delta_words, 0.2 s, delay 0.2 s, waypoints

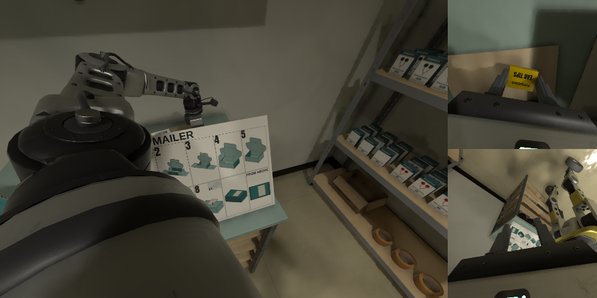R 434 246 -24, -31 88 37, -35 26 -90, 50. L -97 474 595, 13 99 2, 17 0 -98, 54. Base. Head 55 43. Camera 539, 0 68 73, 100 0 0

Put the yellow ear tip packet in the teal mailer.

R right 1 up 1 tipaway 0 L right 12 up 93 away 8 tipaway 0 close 8 B500500500 E499500
